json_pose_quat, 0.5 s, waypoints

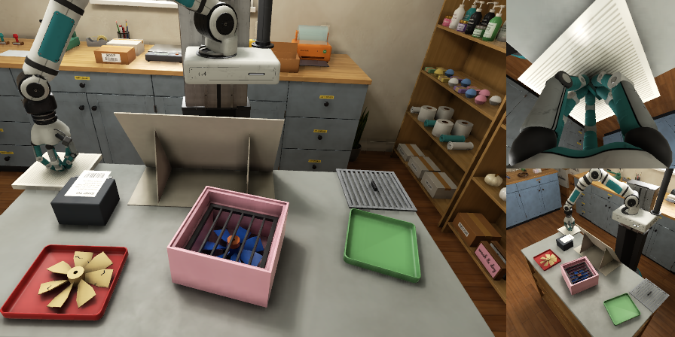R 333 -496 32, 0 0 -100, -14 -99 0, 18, tips 0 -18 147, 16 -5 147, 11 14 147, -9 12 147, -12 -4 147. Base. Camera 1216 -32 599, -82 13 -56, 13 99 5
{"arm": {"position": [0.333, -0.496, 0.032], "rotation": [0.001, -0.997, 0.072, -0.001], "gripper": 0.018, "thumb": [0.000, -0.018, 0.147], "index": [0.016, -0.005, 0.147], "middle": [0.011, 0.014, 0.147], "ring": [-0.009, 0.012, 0.147], "little": [-0.012, -0.004, 0.147]}, "base": [0.000, 0.000, 0.000]}

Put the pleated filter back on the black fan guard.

{"arm": {"rotation": [0.002, -0.997, 0.072, 0.000], "gripper": 0.017, "thumb": [0.000, -0.017, 0.147], "index": [0.006, -0.002, 0.147], "ring": [-0.009, 0.012, 0.146], "little": [-0.007, -0.002, 0.147]}, "base": [0.000, -0.001, 0.000]}
